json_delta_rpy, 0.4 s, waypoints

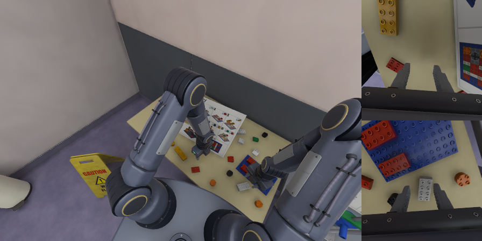R 329 -252 70, 0 0 -100, -72 -70 0, 46. L 376 27 63, -4 -6 -100, 86 -51 0, 46. Base. Camera 42 25 828, 55 21 -81, 35 -94 0

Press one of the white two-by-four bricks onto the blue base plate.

{"right": {"position": {"x": -21.9, "y": 15.3, "z": -21.0}, "rotation": {"roll": 0.3, "pitch": 0.3, "yaw": -10.8}}, "left": {"position": {"x": -8.5, "y": 93.6, "z": -4.8}, "rotation": {"roll": 2.4, "pitch": -1.5, "yaw": -1.4}}}
